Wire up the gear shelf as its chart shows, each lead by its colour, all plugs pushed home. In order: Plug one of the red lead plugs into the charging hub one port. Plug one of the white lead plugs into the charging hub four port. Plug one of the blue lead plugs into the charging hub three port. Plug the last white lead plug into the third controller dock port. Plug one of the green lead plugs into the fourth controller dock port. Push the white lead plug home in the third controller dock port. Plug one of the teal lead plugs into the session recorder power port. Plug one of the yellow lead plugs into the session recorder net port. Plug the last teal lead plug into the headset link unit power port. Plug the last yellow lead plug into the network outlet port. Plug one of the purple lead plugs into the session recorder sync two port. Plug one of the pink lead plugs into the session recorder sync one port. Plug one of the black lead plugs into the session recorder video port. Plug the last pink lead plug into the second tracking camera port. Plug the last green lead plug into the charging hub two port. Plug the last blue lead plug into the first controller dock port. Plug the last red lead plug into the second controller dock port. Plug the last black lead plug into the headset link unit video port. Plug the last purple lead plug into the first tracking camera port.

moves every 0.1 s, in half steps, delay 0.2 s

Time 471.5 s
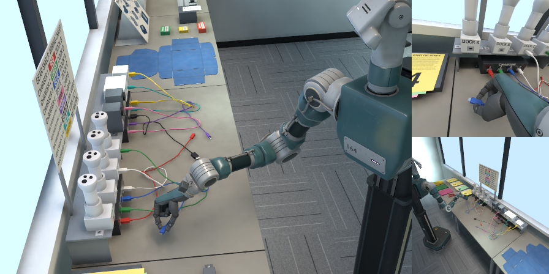C534 R454774528482590459409500542003t515532624i516557625m507544565r491541558l479541552e554742584

R477466491498550501500
R473476489499556503500t502509498i501492498r500501499l500500499e469520415
R473478489498558504500t502511497i502490497e465512415
R474476491498558504500t502512496i502488495r500501499
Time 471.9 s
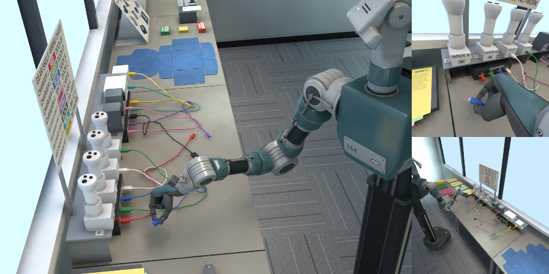C534 R449764527470589465425501567004t515532624i516557625m507545563r490542557l478542552e551746573

R476476489499556503500t502513496i503486494
R475474488499556503500t502515495i502484494
R475474488499556503500t502514496i502487495r500501500
R472476490499550503500t501508498i501492498m500500499
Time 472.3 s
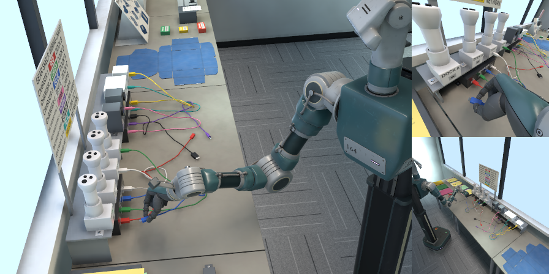C534 R443760525456587480459500591003t516533624i517557625m507545563r490542556l478542551e543747554

R467482491499540503500t501506499i501494498
R462490494501526502500
R463496496500514500500
R474498498500506500500m500500501
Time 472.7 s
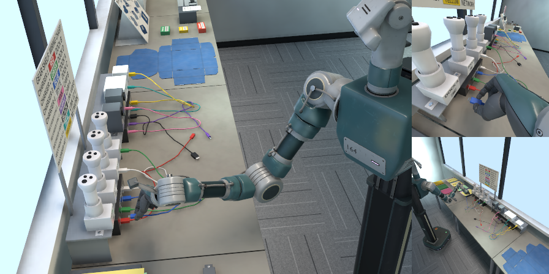C534 R435755524450586496492500600004t516533624i516557625m507545562r490543556l478542551e533742538

R487498499
hold
hold
hold
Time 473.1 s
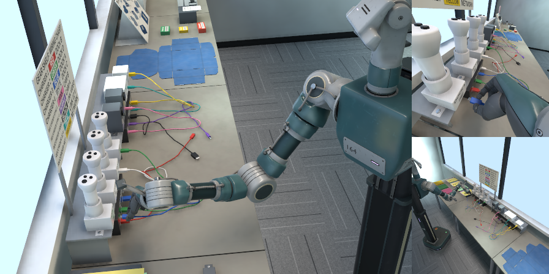C534 R430755523450587499496500600004t516532624i516557625m507545563r490543556l478542551e527737534

hold
R491498494499514498500
R482498491499526496500
R481498489499520496500t502508497i501493497
R489498495501510497500t502507498i501494498
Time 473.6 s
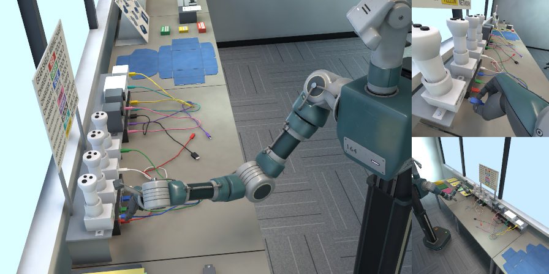C534 R428755523451587502503500600004t516532624i516557625m507545563r490543556l478542551e526736532

R497496499500504500500
Rt501506498i501493498
hold
hold
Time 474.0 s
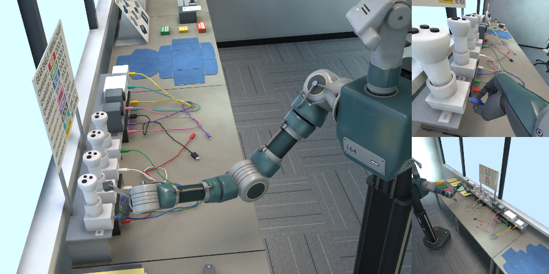C534 R426755522452588505510500599004t516533624i516558625m507545563r490543556l478542551e521730527

R502498499
R500498500500498500500
R496498501
R493498500
R494498499
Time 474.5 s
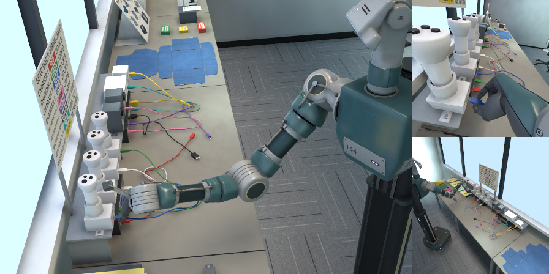C534 R426755522452588505510500600004t516533624i516557625m507545563r490543556l478542551e521730527

R494498499t501507498i501492497
Rt502509498i502490497
Rt503511497i502488496
Rt503512497i502487495
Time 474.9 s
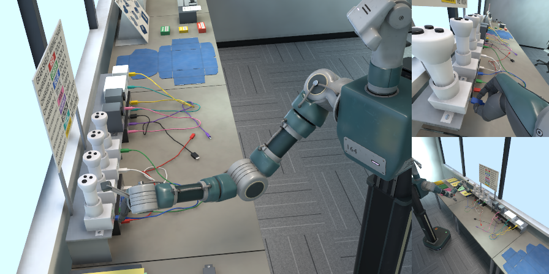C534 R424755522453588505510500600003t515533624i516558625m507545563r490543556l478542551e520729527

Rt504514496i503484494
Rt504515495i503483493
hold
Rt504518494i503481492
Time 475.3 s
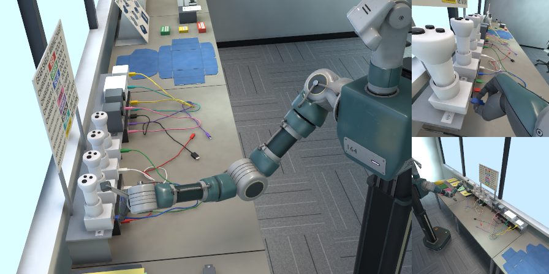C534 R424755522453588505510500600003t515534624i516557625m507545563r490543556l478542551e520729527

R497496499t505525490i505475488
R494496499500502500500t505525489i505474487
R494496499500504500500t506526489i506472486
R494498499
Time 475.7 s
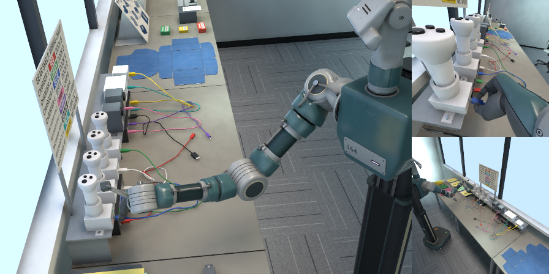C534 R424755522453588505510500600002t514534624i516557625m507545563r490543556l478542551e520729527

R493498497499502503500
R492496498m500500499
R490496499499502503500
R490498499499504503500
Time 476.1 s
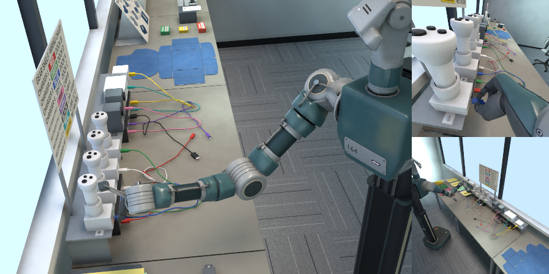C534 R424755522453588506512500599001t513535623i516557625m507545563r490543556l478542551e518728526

hold
R492498498500502500500t510525489
hold
R494498499
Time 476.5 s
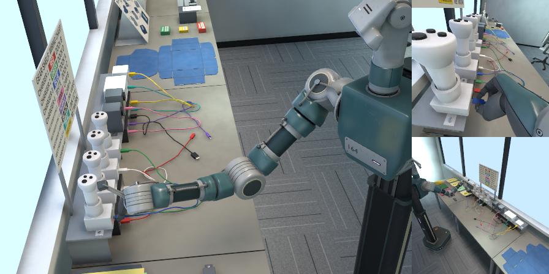C534 R423755522453588507514500599001t512535623i516557625m507545562r490543556l478542551e517726525

hold
Rt512528488i507469484
R492500498499504503500t512531485i508466481
R489498498499508503500t512532485i508465480
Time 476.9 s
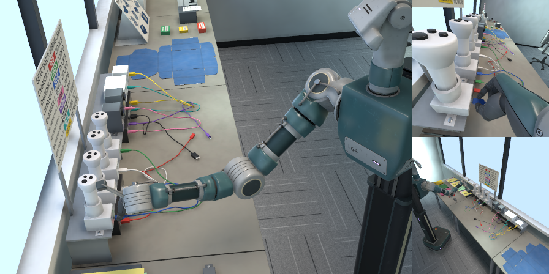C534 R423755522454588507515500599001t512536623i516558625m507545562r490543556l478542551e517726525

R487498499499510503500
R487498499499510503500
R490500499501508502500
R488500501501506502500
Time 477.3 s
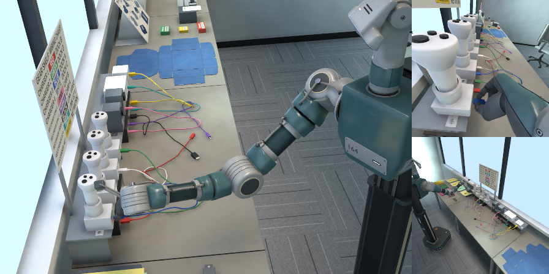C534 R422754522453588510520500598001t513535623i516557625m507545562r490543556l478542551e515723523

hold
R491502501498502501500t513532484
hold
hold
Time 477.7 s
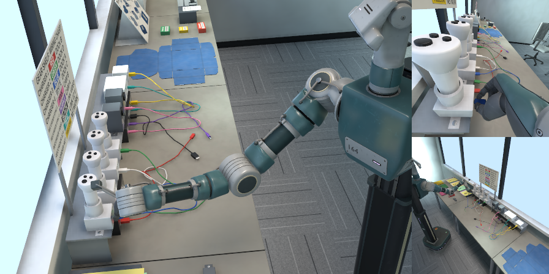C534 R421754522454588512525500597001t513536623i516557625m507545562r490543556l478542551e514720522

R492502503501494502500
R491504501501490502500
R492504503501490502500t502529485
R491506504498492501500
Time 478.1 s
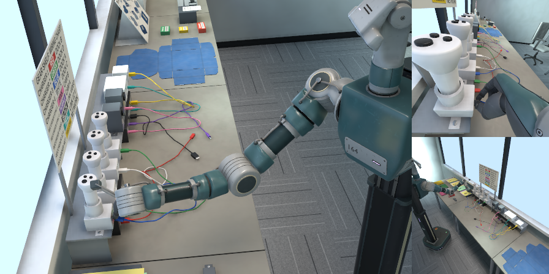C534 R421754522454588511524500597000t517540622i517553624m507545562r490543556l478542551e514721522

R491506504498494501500
hold
R496506501501498502500
R494508499
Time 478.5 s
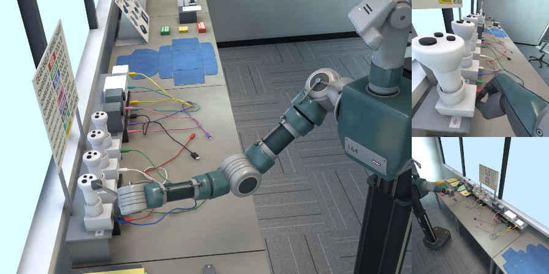C534 R420754522453588508518500598000t513542622i516554624m507545562r490543556l478542551e514722524

hold
hold
hold
R497502499
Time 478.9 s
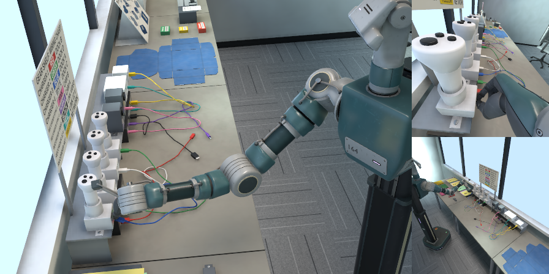C534 R420754522453588508518500598000t511542621i516554624m507545562r490543556l478542551e514722524

R497494499
R500492500
R503490501
R504486499
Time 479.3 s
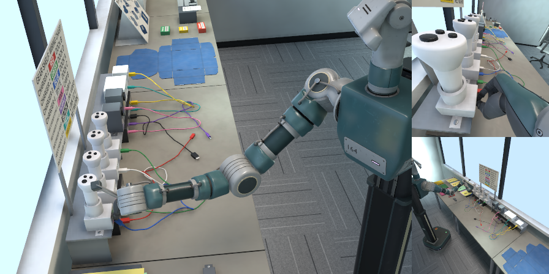C534 R420755522453588508518500598000t510542621i517554624m507545562r490543556l478542551e514722524

R507482500t508525487i506470482
R511480498501500502500i506472483
R513480498t507490506i498511505m499498512r500497510l501497509e500502507
R511486498t506490507i497515508
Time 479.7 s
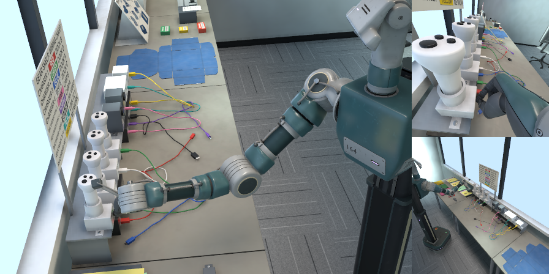C534 R420753523453588508518500598000t509549618i518544621m507545562r490543556l478542551e515723524

Ri498512507
Rt507495503i498507503m500501503l500500502
R510492501500498500500t508498501i500502500r499500500
R532476505500492500500t507492502i499509502r500500499
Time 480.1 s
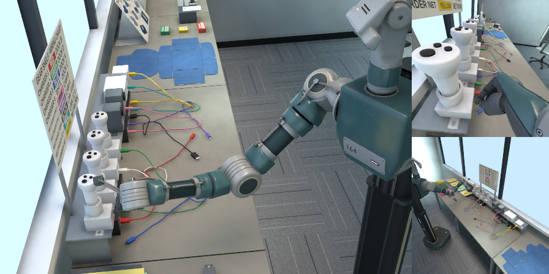C534 R422751523453588509518500598000t508550620i518543622m506543573r490540565l479539559e516724525

R551474512500484500500t506482503i498520504r500501500
R549504515501470497500t506476504i498525505r500500501
R535538520499458496500t505477504i498524505r500500501
R524556522501452494500t503487502
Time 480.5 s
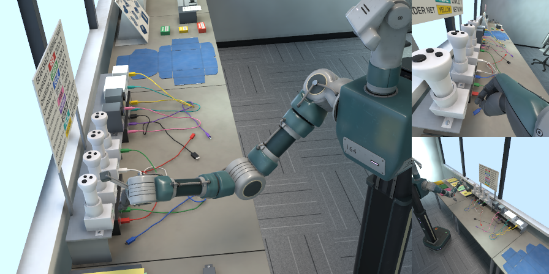C534 R427747523452588506511500599000t508549619i519544621m506544574r490540565l479539559e520730529

R522558522502452496500
R521554520502452496500e548534576
R517550518502450496500t501500500i499500500e541524579
R501546519502448496500e526510574
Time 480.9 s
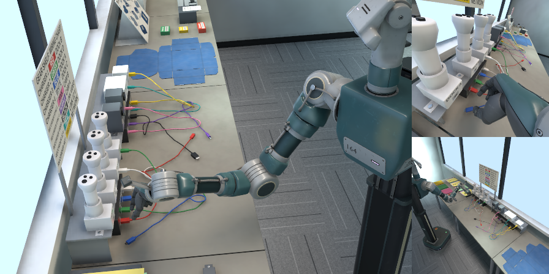C534 R433758527456590491478499598015t514526624i517568626m506544574r490540566l479539559e531741542

R485544517501452497500
R477548513501460497500i499500500
R479550509502472499500
R487542506500484500500
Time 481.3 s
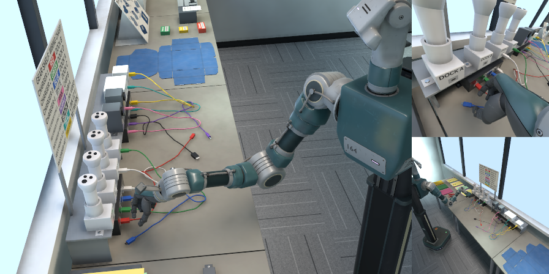C534 R434768531465591477444499583015t514526624i516568626m506544574r490540566l479539559e538744557

R497532502500494500500
R500518500
hold
R502500499
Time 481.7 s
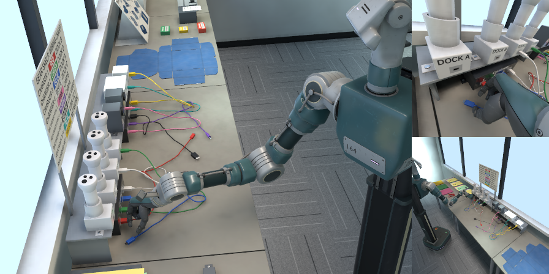C534 R430778532470591473433500574015t514526624i515568626m506544574r490540566l479539559e538743561

hold
Rt501500501
hold
R502502499
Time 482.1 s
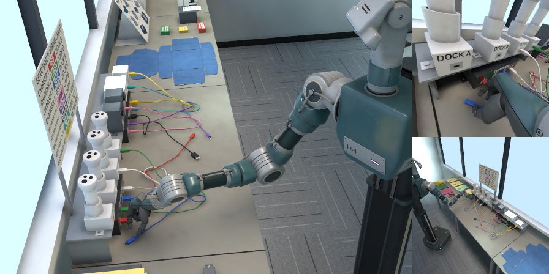C534 R430779532470591473433500574015t515526624i515568626m506544574r490540566l479539559e538744561

R495514496498498501500
R491524494497498502500
R491528494
R496528493
R498522494
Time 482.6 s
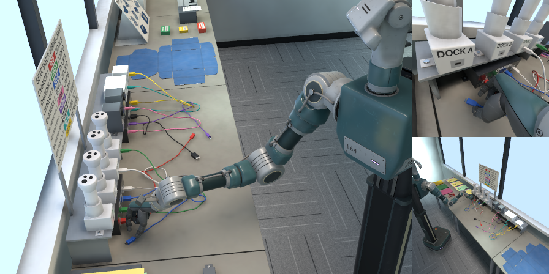C534 R429782531469591472432500574015t515526625i515568626m506544574r490540566l479539559e538744560

R499514496
hold
hold
R503502501t500502500i500497500
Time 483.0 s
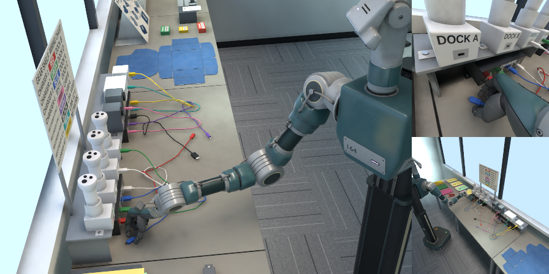C534 R428787530469591471432500574015t515526625i515568626m506544574r490540566l479539559e537744558

R503500501t499506500i500492500
Ri500492499
R504500499t500506500i501491499
Rt500506499i501492499
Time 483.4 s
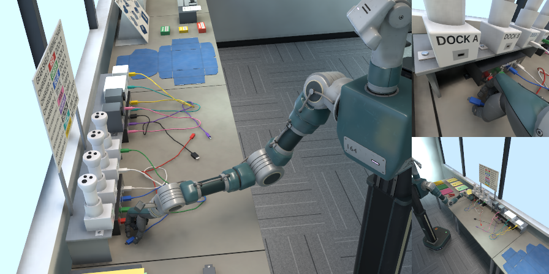C534 R427787530469591471433500574010t515529625i515564626m506544574r490540566l479539559e537743558

Rt500506499i501495500
Rt500504499i501497499
R503498501t500511497i501490496m500500498r500500498l500500498
R503488501t501518494i503484493m500500497r500500497l501500497
R503474501t501514495i502488495m500500497
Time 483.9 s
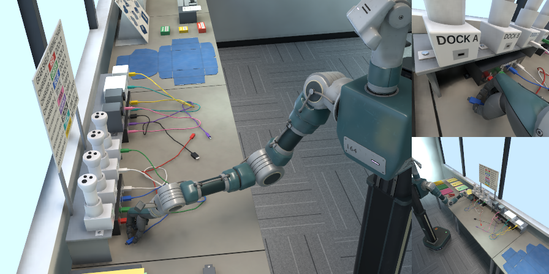C534 R428787530469591471433500574004t516532625i516558626m506544574r490540566l479539559e537744558

R502448499t501509497i501493497m500500497r500500497l501501497e492494513
R503432498t501508498m500500497r500500497e487490513
R502444499m500500497l500500498
R502472499m500500497r500500497l500500498
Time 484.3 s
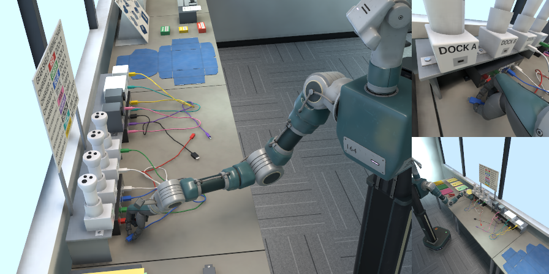C534 R428782530469591471433500574002t515534624i516558625m506544571r490540563l479539556e537743559

hold
R503496501i501492498m500500497r500501497l500501498
hold
hold
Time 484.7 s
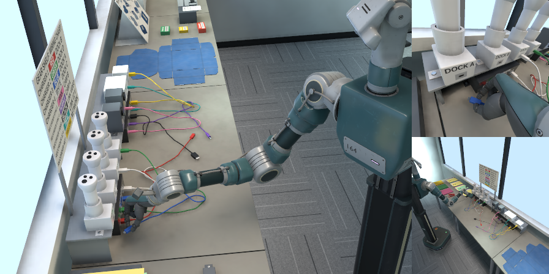C534 R428774530469591472433500574003t515533624i516558625m506544567r490540560l479540554e535742560

Rm500501497r500501498l500501499
R506488498500504500500
R517462496500510500500
R531446492501522502500r499501499l500501499
